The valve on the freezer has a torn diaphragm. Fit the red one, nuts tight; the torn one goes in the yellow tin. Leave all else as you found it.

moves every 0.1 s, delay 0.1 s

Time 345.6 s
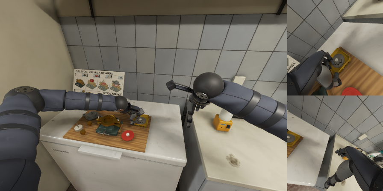C531 R551583344500600500541500591096t515488623i521606624m504606625r487607622l472604602e603555274 L487624377500600501449501414016t517475606i517432608m506457573r490459564l478461558e405551323

L481501463500525500500
L487504473500517500500r500501501
L492505483499510500500
L496504491
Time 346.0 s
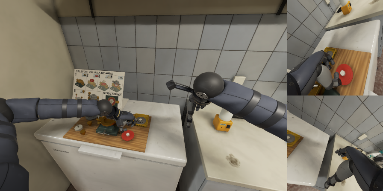C531 R551583344500600500541500591096t515488623i521606624m504606625r487607622l472604602e603555274 L479624362500600501422501438016t517475606i517432608m506457574r490459566l478462560e391553312

hold
hold
hold
L501515500t500495500i501505500
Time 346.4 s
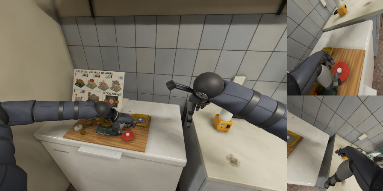C531 R551583344500600500541500591096t515488623i521606624m504606625r487607622l472604602e603555274 L478625359500600500419500441016t517475606i517432608m506457574r490460566l478462560e390554310

L501528500
L500522500i501505500
Lt500498500i500505500
L500501500t499503500i500505500
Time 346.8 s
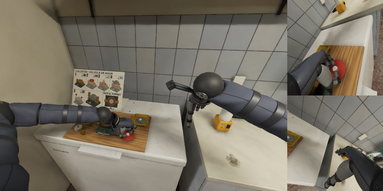C531 R551583344500600500541500591096t515488623i521606624m504606625r487607622l472604602e603555273 L478633359500600500419500441009t518471606i518437607m506457574r490460566l478462560e391556312

Li500505500
Lt500503500i501505500
Li500505500
hold
